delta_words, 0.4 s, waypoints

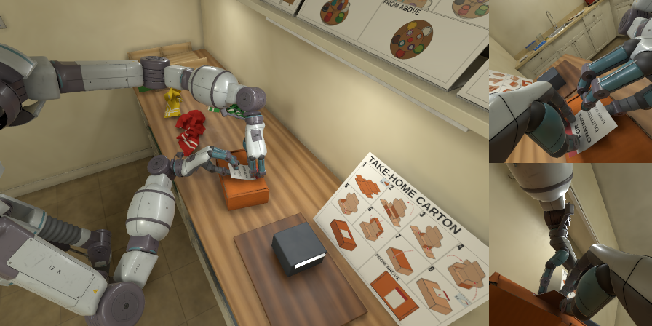R -35 681 662, 91 41 -8, 40 -91 -4, 29, tips 23 31 154, 30 81 155, 6 81 155. L 42 703 679, 1 100 0, -25 0 97, 25, tips 22 -35 153, 30 -81 155, 5 -81 155. Base. Camera 1659, 1 70 71, 100 -2 0

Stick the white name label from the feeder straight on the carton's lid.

R left 9 up 2 near 1 tipaway 0 close 3t496504498i500500500m500500500 L down 12 away 4 tipaway 0 open 9t499508501i500500500m501500500 B500500500
